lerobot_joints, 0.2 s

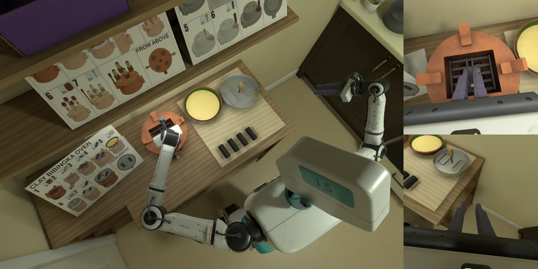R joints -14 54 55 112 -94 97 -26, 393 -493 194, 60 29 -74, 42 -91 -1, 26. L joints 77 50 -75 96 -118 76 47, 611 277 116, 47 1 -88, 3 -100 0, 12. Torso joints 384. Base. Camera 180 311 1229, 28 -16 -95, -51 -86 0
{"right_j1.pos": -14.3, "right_j2.pos": 53.6, "right_j3.pos": 55.4, "right_j4.pos": 111.6, "right_j5.pos": -94.2, "right_j6.pos": 96.6, "right_j7.pos": -26.4, "right_grip.pos": 21, "left_j1.pos": 77.2, "left_j2.pos": 50.2, "left_j3.pos": -74.9, "left_j4.pos": 95.6, "left_j5.pos": -118.0, "left_j6.pos": 76.1, "left_j7.pos": 46.9, "left_grip.pos": 9, "t1.pos": 383.9, "forward.pos": 0.0, "left.pos": 0.0, "turn_left.pos": 0.0}

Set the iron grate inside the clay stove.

{"right_j1.pos": -14.4, "right_j2.pos": 53.5, "right_j3.pos": 55.5, "right_j4.pos": 111.6, "right_j5.pos": -94.2, "right_j6.pos": 96.6, "right_j7.pos": -26.4, "right_grip.pos": 21, "left_j1.pos": 75.8, "left_j2.pos": 50.2, "left_j3.pos": -75.4, "left_j4.pos": 95.8, "left_j5.pos": -119.3, "left_j6.pos": 74.7, "left_j7.pos": 47.5, "left_grip.pos": 0, "t1.pos": 384.0, "forward.pos": 0.0, "left.pos": 0.0, "turn_left.pos": 0.0}
